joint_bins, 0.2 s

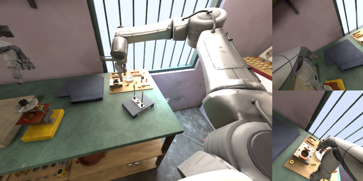R joints 101 60 -94 94 -109 70 -100, 692 -212 129, 1 -1 -100, 94 -35 1, 78, tips 11 4 134, 26 98 136, 7 98 135, -11 44 71. L joints 77 57 -44 115 66 -99 66, 659 190 275, 0 0 -100, -100 0 0, 104, tips 9 10 133, 25 -112 135, 6 -113 135, -11 -113 131. Torso joints 628. Base. Head -27 41. Camera 132 -39 496, 67 -35 -65, -46 -89 0

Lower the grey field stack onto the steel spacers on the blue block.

121 118 130 103 132 115 105 192 128 128 128 128 128 128 128 128 128 128 128 128 128 128 128 128 128 128 128 255 128 128 128 128 128 128 128 128 128 128 128 128 128 128 128 128 128 128
